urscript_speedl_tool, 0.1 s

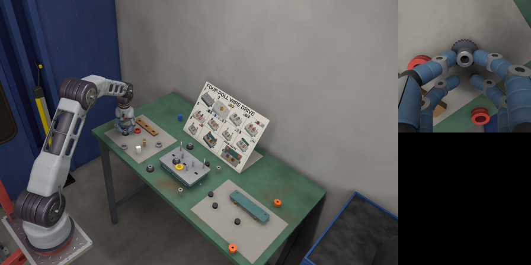R -297 1132 1313, -1 100 0, -100 -1 -5, 18, tips 19 -16 147, 18 18 147, -18 15 147, -18 -15 147. Base. Camera 1156, 6 65 76, 100 -9 0

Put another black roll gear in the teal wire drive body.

speedl(in_tool([0.000, 0.000, 0.000, 0.00, 0.00, 0.00]), a=5)
rq_move(248)
set_thumb([0.000, 0.046, 0.004])
set_index([0.000, -0.055, -0.005])
set_middle([0.000, 0.014, -0.010])
set_ring([0.000, -0.015, -0.010])
set_base([0.000, 0.000, 0.00])
